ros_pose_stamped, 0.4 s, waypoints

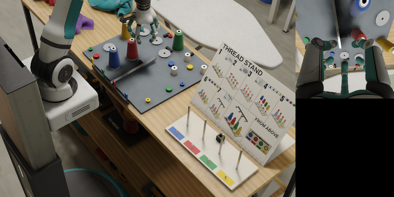R 555 146 1013, -1 0 -100, 87 49 -1, 70, tips 0 -44 147, 41 -13 147, 25 35 147, -25 35 147, -41 -13 147. Base. Camera -341 -1071 2259, 41 54 -74, 80 -60 0
pose: {position: {x: 0.5550, y: 0.1462, z: 1.0131}, orientation: {x: -0.507, y: -0.862, z: 0.003, w: 0.002}}
gripper: {position: 0.0704}
thumb: {thumb_x: 0.0000, thumb_y: -0.0445, thumb_z: 0.1471}
index: {index_x: 0.0407, index_y: -0.0130, index_z: 0.1470}
middle: {middle_x: 0.0249, middle_y: 0.0345, middle_z: 0.1470}
ring: {ring_x: -0.0249, ring_y: 0.0345, ring_z: 0.1470}
little: {little_x: -0.0406, little_y: -0.0130, little_z: 0.1470}
base: {forward: 0.0000, left: 0.0000, turn_left: 0.000}

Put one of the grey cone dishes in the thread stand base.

pose: {position: {x: 0.6343, y: 0.1312, z: 0.9684}, orientation: {x: -0.651, y: -0.759, z: 0.003, w: 0.002}}
gripper: {position: 0.0691}
thumb: {thumb_x: 0.0000, thumb_y: -0.0425, thumb_z: 0.1471}
index: {index_x: 0.0397, index_y: -0.0130, index_z: 0.1470}
middle: {middle_x: 0.0249, middle_y: 0.0335, middle_z: 0.1470}
ring: {ring_x: -0.0249, ring_y: 0.0335, ring_z: 0.1470}
little: {little_x: -0.0396, little_y: -0.0130, little_z: 0.1470}
base: {forward: 0.0000, left: -0.0001, turn_left: 0.000}
